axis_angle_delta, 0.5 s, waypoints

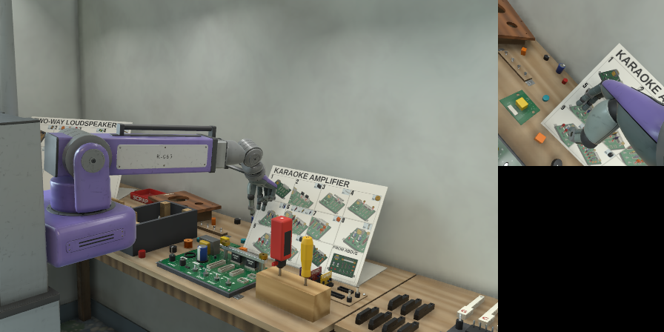R 639 -46 150, -2 4 -100, 97 24 -1, 42, tips 15 19 122, 24 76 123, 6 76 123, -8 31 79, -18 32 71. Base. Camera -627 -1190 646, 71 67 -21, 69 -73 3

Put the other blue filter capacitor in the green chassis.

position: 4.0 13.6 0.0; rotation: 0.10 -0.03 -0.99 34.9; thumb: 0.0 0.0 0.0; index: 0.0 0.0 0.0; middle: 0.0 0.0 -0.1; ring: 0.0 0.0 -0.1; little: 0.0 0.0 0.1
base: 0.0 0.0 0.0
